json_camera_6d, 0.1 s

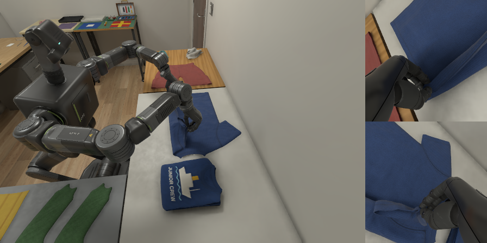R 26 21 831, -32 69 65, 94 15 30, 0, tips 16 48 121, 21 58 127, 4 54 125, -12 48 122, -28 50 109. L -87 -186 1105, -32 69 66, -94 -15 -30, 0, tips 16 -47 121, 19 -59 125, 4 -54 124, -12 -52 122, -28 -54 109. Base. Camera 709, -2 -70 -72
{"right": {"position": [0.026, 0.021, 0.831], "rotation": [-0.107, -0.711, 0.695, 0.941, 0.153, 0.301], "gripper": 0.000, "thumb": [0.016, 0.048, 0.121], "index": [0.021, 0.058, 0.127], "middle": [0.004, 0.054, 0.125], "ring": [-0.012, 0.048, 0.122], "little": [-0.028, 0.050, 0.109]}, "left": {"position": [-0.087, -0.186, 1.105], "rotation": [0.104, 0.712, -0.694, -0.942, -0.153, -0.298], "gripper": 0.000, "thumb": [0.016, -0.047, 0.121], "index": [0.019, -0.059, 0.125], "middle": [0.004, -0.054, 0.124], "ring": [-0.012, -0.052, 0.122], "little": [-0.028, -0.054, 0.109]}, "base": [0.000, 0.000, 0.000]}

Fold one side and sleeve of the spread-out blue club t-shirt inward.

{"right": {"position": [0.033, 0.026, 0.840], "rotation": [-0.107, -0.712, 0.694, 0.937, 0.161, 0.310], "gripper": 0.000, "thumb": [0.019, 0.070, 0.109], "index": [0.019, 0.037, 0.118], "middle": [0.004, 0.045, 0.121], "ring": [-0.012, 0.048, 0.122], "little": [-0.027, 0.050, 0.109]}, "left": {"position": [-0.085, -0.185, 1.107], "rotation": [0.104, 0.714, -0.693, -0.938, -0.161, -0.307], "gripper": 0.000, "thumb": [0.019, -0.068, 0.110], "index": [0.020, -0.040, 0.117], "middle": [0.005, -0.048, 0.121], "ring": [-0.012, -0.052, 0.122], "little": [-0.028, -0.054, 0.109]}, "base": [0.000, 0.000, 0.000]}
